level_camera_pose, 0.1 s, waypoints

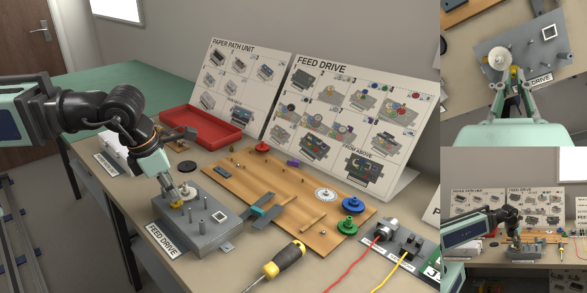R -123 434 554, 28 95 10, 33 0 -94, 11. Base. Camera 512, -2 50 87, 100 4 0
R469608389528595510533500406011 B500500500

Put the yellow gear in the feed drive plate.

R469609389528595510534500406020
